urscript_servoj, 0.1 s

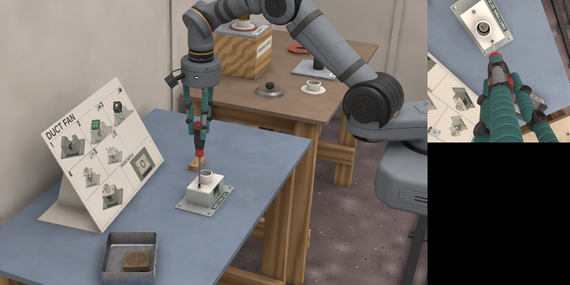R joints -31 41 44 74 -20 72 49, 636 5 1056, 0 -1 -100, -98 -21 0, 31. Torso joints 875. Base. Camera 2 1384 1792, 35 -82 -45, -91 -40 2
servoj([-0.5441, 0.7117, 0.7765, 1.2956, -0.3550, 1.2532, 0.8518])
rq_move(193)
set_torso([0.875])
set_base([0.000, 0.000, 0.0000])

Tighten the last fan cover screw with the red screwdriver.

servoj([-0.6423, 0.8353, 0.8241, 1.2144, -0.3602, 1.2872, 1.3352])
rq_move(255)
set_base([0.000, 0.000, -0.0001])
